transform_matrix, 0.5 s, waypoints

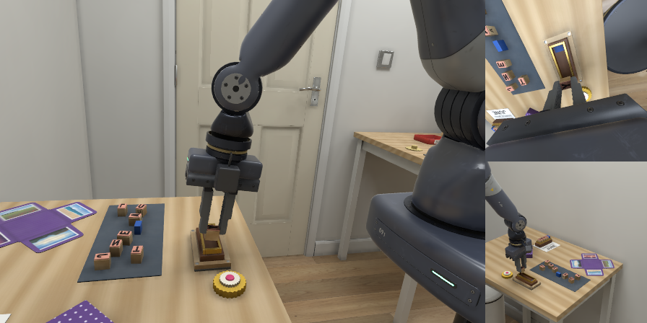R 445 -107 67, 13 0 -99, -99 6 -13, 21. Camera 540 346 322, -28 -91 -30, -96 27 6
matrix: -0.063 -0.990 0.129 0.445 -0.998 0.063 -0.004 -0.107 -0.005 -0.129 -0.992 0.067; gripper: 0.021

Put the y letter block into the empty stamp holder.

matrix: -0.063 -0.990 0.128 0.442 -0.998 0.063 -0.004 -0.106 -0.004 -0.128 -0.992 0.055; gripper: 0.010
